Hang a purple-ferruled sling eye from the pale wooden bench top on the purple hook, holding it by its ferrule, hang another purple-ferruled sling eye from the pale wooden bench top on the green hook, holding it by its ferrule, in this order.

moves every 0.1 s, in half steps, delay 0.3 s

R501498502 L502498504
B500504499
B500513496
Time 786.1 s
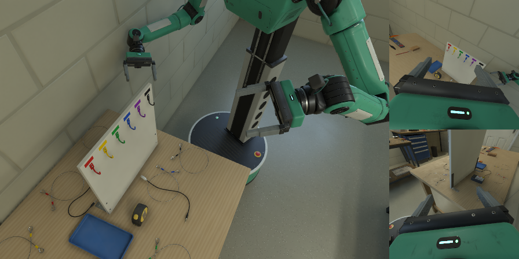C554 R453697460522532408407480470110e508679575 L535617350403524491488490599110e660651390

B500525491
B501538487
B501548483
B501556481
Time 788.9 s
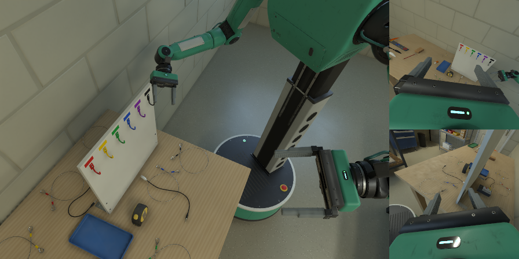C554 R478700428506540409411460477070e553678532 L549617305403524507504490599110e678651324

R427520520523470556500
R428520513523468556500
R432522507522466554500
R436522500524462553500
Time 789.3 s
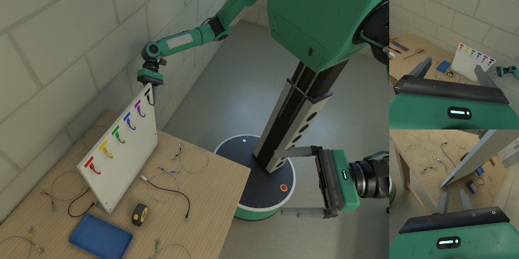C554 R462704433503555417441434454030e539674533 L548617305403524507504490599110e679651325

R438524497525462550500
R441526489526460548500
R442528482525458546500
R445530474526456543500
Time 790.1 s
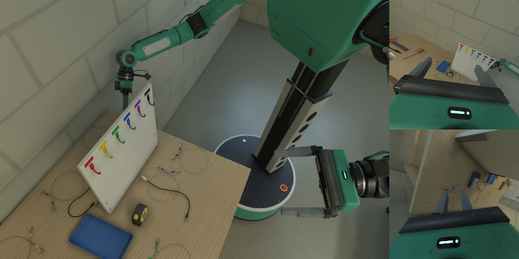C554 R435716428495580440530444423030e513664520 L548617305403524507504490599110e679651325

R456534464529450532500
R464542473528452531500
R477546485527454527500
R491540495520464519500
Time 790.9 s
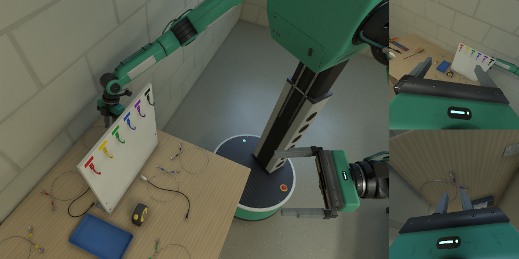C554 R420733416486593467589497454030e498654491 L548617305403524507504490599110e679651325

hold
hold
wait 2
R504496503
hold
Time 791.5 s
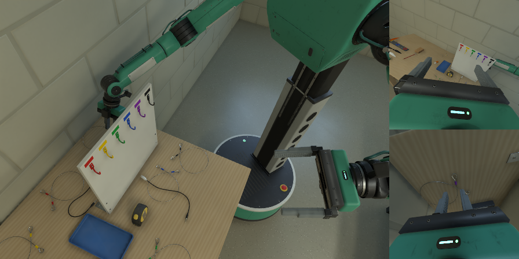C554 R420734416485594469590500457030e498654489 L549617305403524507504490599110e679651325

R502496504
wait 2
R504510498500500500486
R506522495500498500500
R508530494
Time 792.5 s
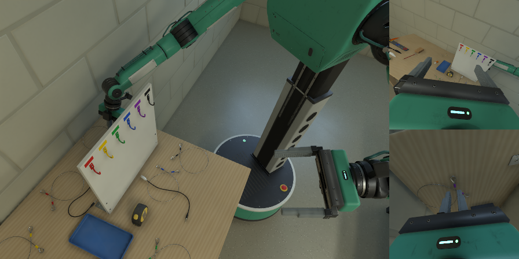C554 R421738416486594469591500458016e499654486 L549617305403524507504490599110e679651325

R502510504
hold
hold
hold
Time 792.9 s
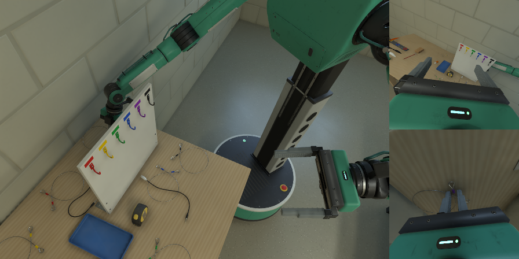C554 R421744415486594469591500458016e499654482 L549617305403524507504490599110e679651325

hold
R503500501500498500484
hold
hold
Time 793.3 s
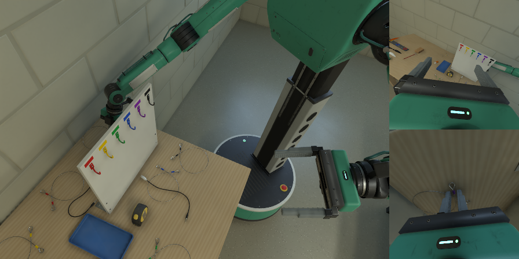C554 R421744415485594469591500458016e499654481 L549617305403524507504490599110e679651325

hold
hold
hold
hold
R502480504
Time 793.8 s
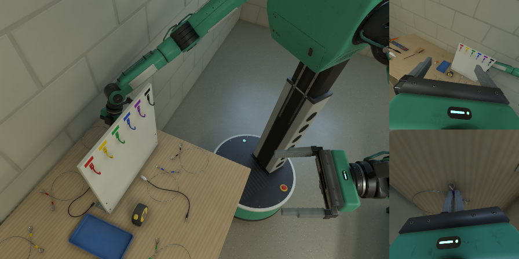C554 R421744415486594469591500459005e499654481 L549617305403524507504490599110e679651325

R502458504
R502428504
R502408504
R502396504497494499500
R502392504497490499500e478476542
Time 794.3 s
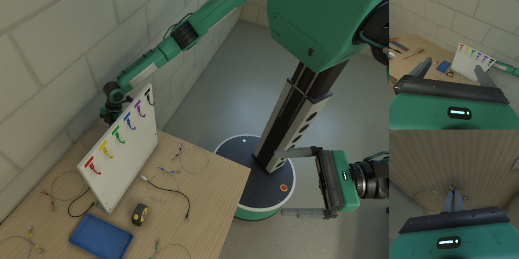C554 R421740415486594469591500458005e499654485 L548618305403524507504490599110e679651325

R502390504497490499500e476472538
R502390504499488498500
R504392503497488499500
R504390503497488499500
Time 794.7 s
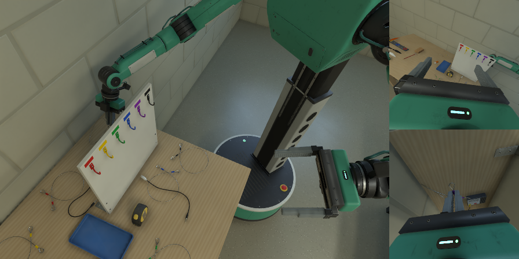C554 R422720415487594468592500462005e496652497 L549617305403524507504490599110e679651325

R504390503497488499500
R502388504497488499500
R504390503497488499500
R504390505498488501500
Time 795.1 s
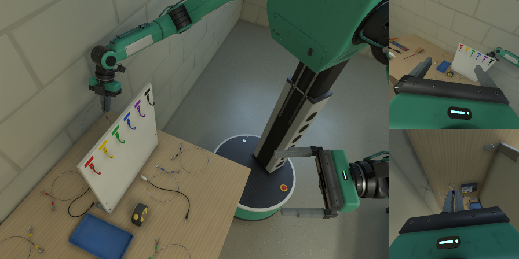C554 R422697416490593466595499469005e492646504 L548617305403524507504490599110e679651325

R507394505497488499500
R505394506497490499500
R506390508497490499500
R511392508498488501500
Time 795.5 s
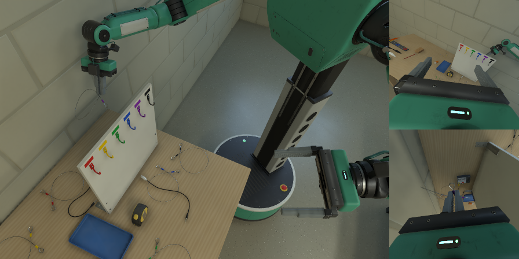C554 R423674416492593464598499478005e488639506 L548617305403524507504490599110e679651325

R515394513496488502500
R519394515496488500500e481458507
R524396522497488499500
R526400525497488499500
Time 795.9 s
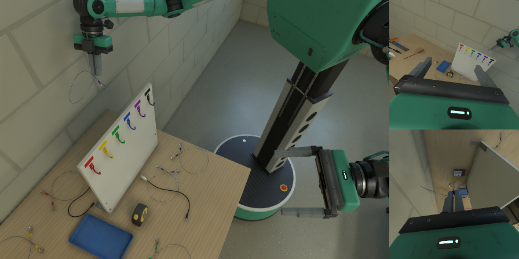C554 R424651417495592462599499486005e483632507 L548617305403524507504490599110e679651325

R529406528496490500500
R528416526496490500500e488462517
R524434522498492501500e489456523
R517456516500494500500e492466515
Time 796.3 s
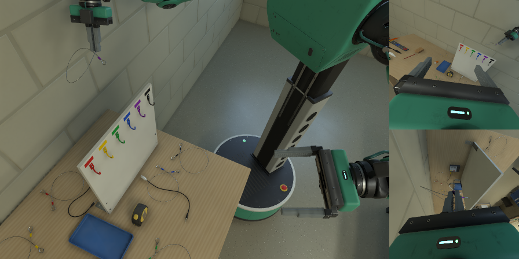C554 R429630421498591459600499494005e480623510 L549617305403524507504490599110e679651325

R509478509e495484504
hold
hold
hold
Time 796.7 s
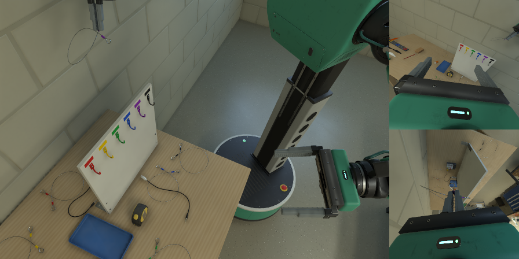C554 R433615426500591458600500500005e478616515 L549617305403524507504490599110e679651325

hold
hold
hold
hold
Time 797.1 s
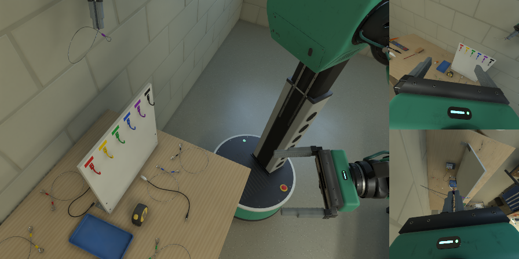C554 R433615426501591458600499500005e478615515 L548617305403524507504490599110e679651325

R518498514501496502500e501490520
R537498526504490503500e505484542
R561496543506484504500e511490555
R580496554506480504500e516484568
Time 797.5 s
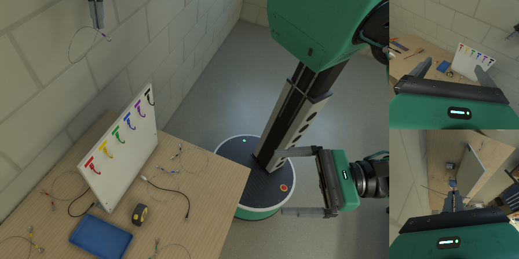C554 R434615426501591458600499500005e478615515 L549617305403524507504490599110e679651325

R593496557509478505500e518478573
R598498550511474504500e518484560
R604498531510472502500e513478545
R607500514510472502500e506474526
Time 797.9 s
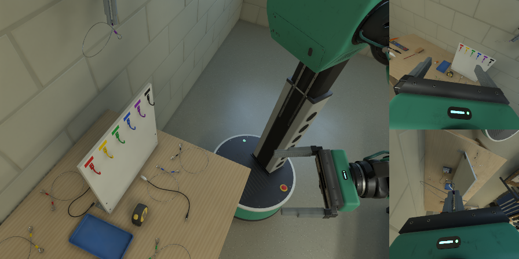C554 R445615433502592461599502511005e480612527 L548617305403524507504490599110e679651325

R609498495510472502500e496484502
R609498482508472503500e489484483
R606498470507472501500e482480469
R600498460507474501500e475472450
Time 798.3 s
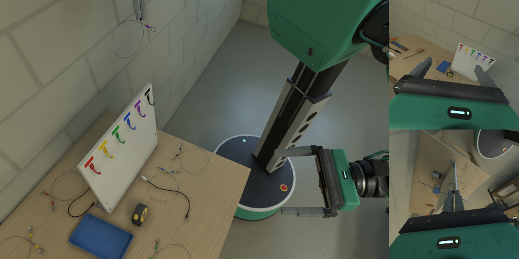C554 R466615441505595469596504529005e483607538 L548617306403524507504490599110e679651325

R595498449508474503500e469470428
R588498439509472505500e468464411
R573498426511474508500e468454393
R561498415511474513500e470440385
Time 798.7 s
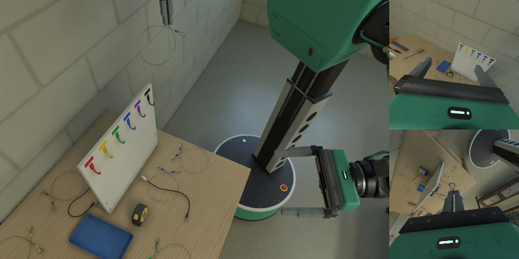C554 R488615435509597476588504548005e480603532 L548617306403524507504490599110e679651325

R542496408512476516500e479428379
R526496403511476519500e490430371 Le497498499
R511496399512478521500e502426372
R500498400513482522500e512434378
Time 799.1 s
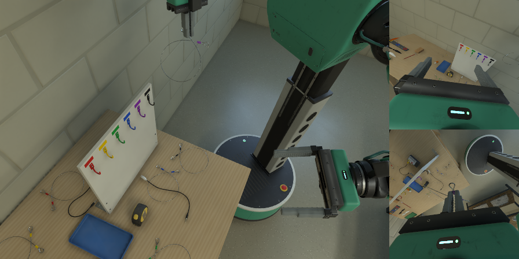C554 R504615420507599486577504564005e473593511 L548617305403524507504490599110e679651325

R491496400513484522500e522430382
R485496401513484522500e533430386
R482494400513484522500e538450388
R483496401515482522500e549452387
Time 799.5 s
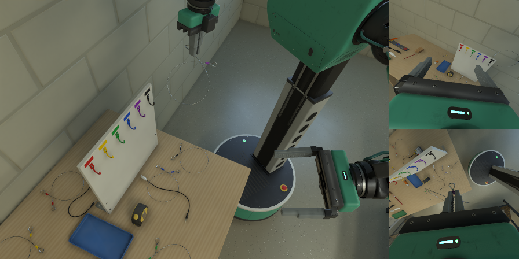C554 R507615398493600497565507576005e473577484 L549617305403524507504490599110e679651325

R483496401517482521500e560450386
R482494400517484521500e567462387
R485494405514486520500
R485496411514486520500
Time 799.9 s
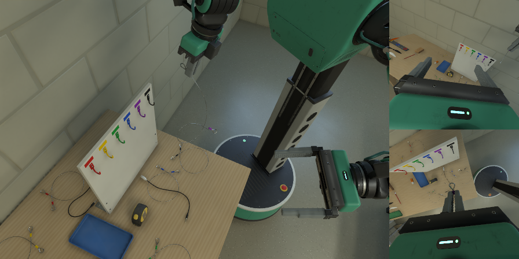C554 R503615376478597507554507584005e481565460 L549617305403524507504490599110e679651325

R487496433512488514500
R492496457509492509500
R497498484
hold
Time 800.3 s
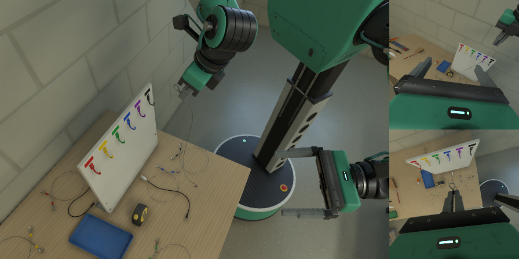C554 R500614355463591516544503590005e496560438 L549617305403524507504490599110e679651325

R498498505
hold
hold
hold
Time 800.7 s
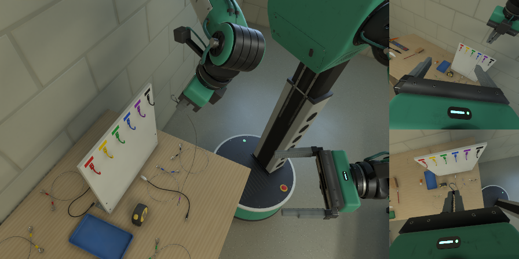C554 R499614349458589518540501591005e501560431 L549617305403524507504490599110e679651325

hold
hold
hold
hold
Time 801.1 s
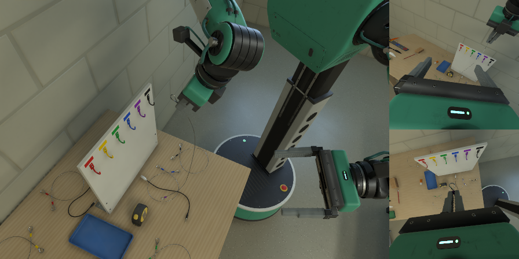C554 R499614349458589518540501591005e501560431 L549617305403524507504490599110e679651325

hold
hold
hold
hold
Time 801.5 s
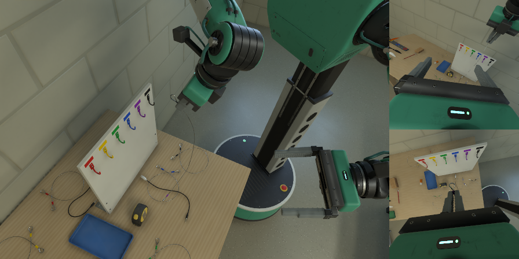C554 R499614349458589518540501591005e501560431 L549617305403524507504490599110e679651325

hold
hold
hold
hold
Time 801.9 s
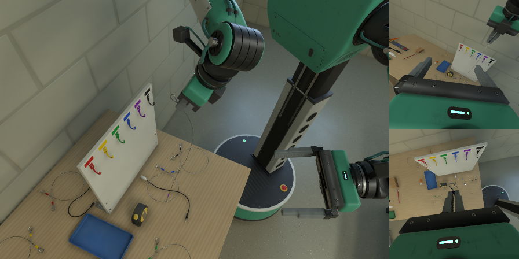C554 R499614349458589518540501591005e501560431 L549617305403524507504490599110e679651325

hold
hold
hold
hold
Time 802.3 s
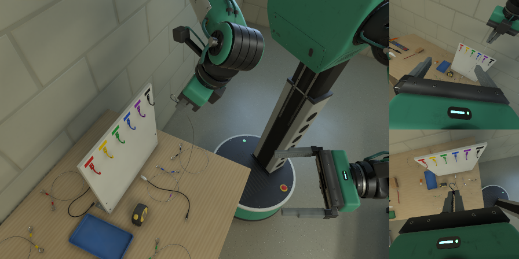C554 R499614349458589518540501591005e501560431 L549617305403524507504490599110e679651325

hold
hold
hold
hold
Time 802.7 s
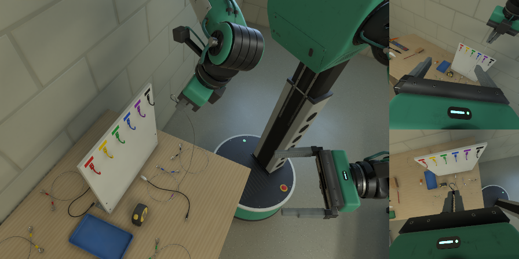C554 R499614349458589518540501591005e501560431 L549617305403524507504490599110e679651325

hold
hold
hold
hold
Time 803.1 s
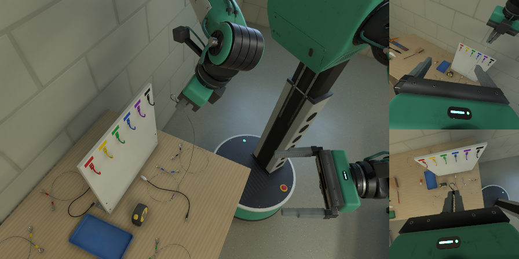C554 R499614349458589518540501591005e501560431 L549617305403524507504490599110e679651325

hold
hold
hold
hold
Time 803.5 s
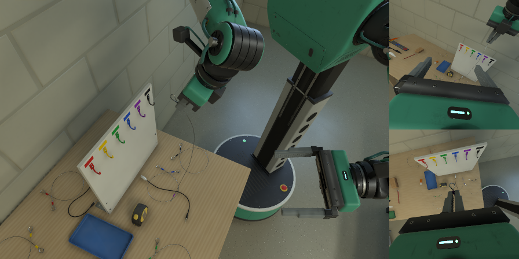C554 R499614349458589518540501591005e501560431 L549617305403524507504490599110e679651325

hold
hold
hold
hold
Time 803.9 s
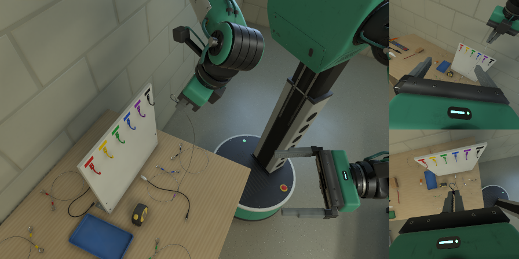C554 R499614349458589518540501591005e501560431 L549617305403524507504490599110e679651325

hold
hold
hold
hold
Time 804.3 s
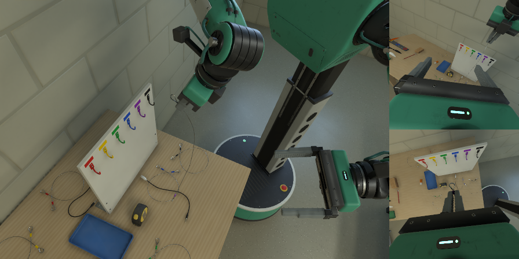C554 R499614349458589518540501591005e501560431 L549617305403524507504490599110e679651325

hold
hold
hold
hold
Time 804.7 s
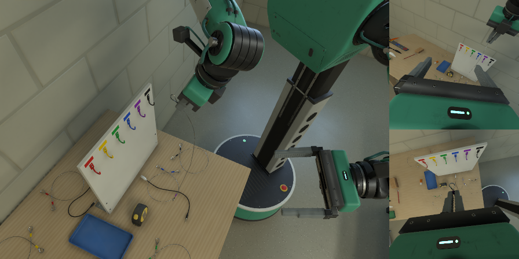C554 R499614349458589518540501591005e501560431 L549617305403524507504490599110e679651325

hold
hold
hold
hold
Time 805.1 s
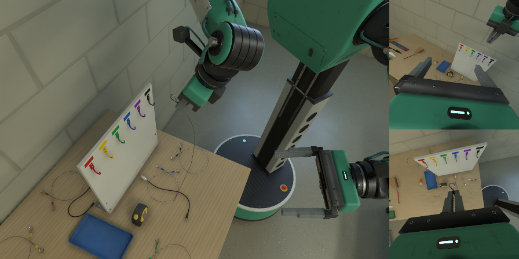C554 R499614349458589518540501591005e501560431 L549617305403524507504490599110e679651325

hold
hold
hold
hold
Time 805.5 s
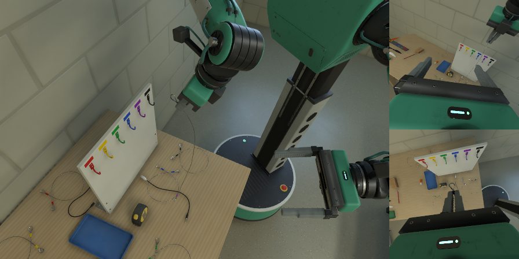C554 R499614349458589518540501591005e501560431 L549617305403524507504490599110e679651325

hold
hold
hold
hold
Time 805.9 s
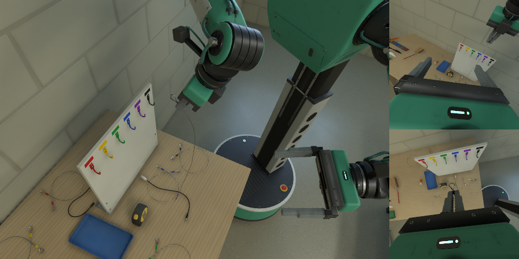C554 R499614349458589518540501591005e501560431 L549617305403524507504490599110e679651325

hold
hold
hold
hold
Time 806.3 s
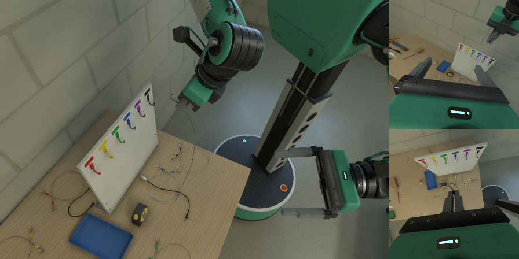C554 R499614349458589518540501591005e501560431 L549617305403524507504490599110e679651325

hold
hold
R501518506
R499540507498500496500
R495562509497500495500e487534504
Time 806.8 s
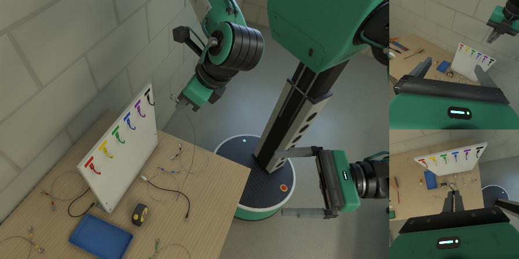C554 R499614349458589518540501591005e501560431 L549617305403524507504490599110e679651325

R495574512496500493500e483540506
R496578515496500491500e480542510
R497576517496500491500
R495574527494500492500
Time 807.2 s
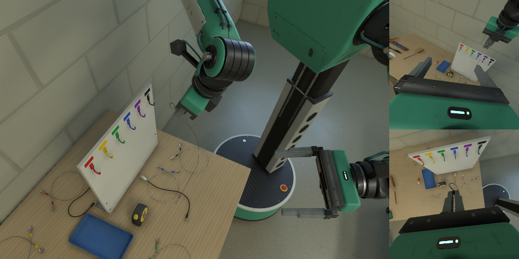C554 R498624350461590517541501591005e499564432 L549617305403524507504490599110e679651325

R495570536495500494500
R493568546496500493500
R495564549496500491500
R494562552496500491500e471530541
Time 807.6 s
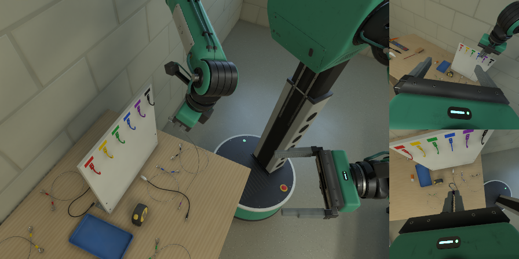C554 R497640354466593514540501591005e494573436 L549617305403524507504490599110e679651325

R492558553496500493500e474526542
R488554553498500492500 Le497496499
R481550552496500491500
R467538552496500491500
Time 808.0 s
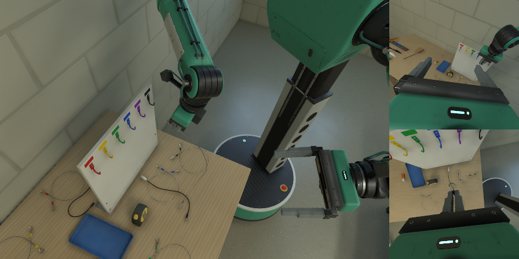C554 R495655364472595511540502591005e487581445 L549618305403524507504490599110e679651324

R458522547496500493500
R458506536497500495500
R466502526498500496500
R482498513
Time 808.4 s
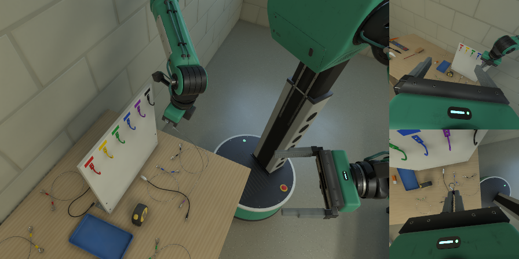C554 R490664374478597509540501591005e481586456 L549617305403524507504490599110e679651325

hold
hold
hold
hold
